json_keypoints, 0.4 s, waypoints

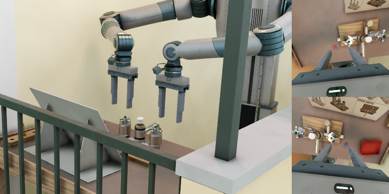R 511 -385 176, 1 0 -100, -17 -99 0, 74. L 560 -131 178, 0 0 -100, -19 -98 0, 74. Base. Camera 2035 572 701, -84 -47 -26, -49 87 4
{"right": {"points": [510.8, -385.4, 295.7, 519.5, -338.9, 175.8, 503.4, -431.8, 175.6]}, "left": {"points": [560.4, -130.7, 298.2, 551.5, -177.0, 178.2, 569.5, -84.4, 178.2]}, "base": [0.0, 0.0, 0.000]}

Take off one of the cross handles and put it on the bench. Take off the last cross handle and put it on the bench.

{"right": {"points": [547.8, -345.4, 260.1, 556.3, -298.9, 140.1, 538.6, -391.5, 140.0]}, "left": {"points": [578.1, -181.9, 260.6, 570.6, -228.9, 140.8, 585.6, -135.8, 140.4]}, "base": [-0.1, 0.1, 0.000]}
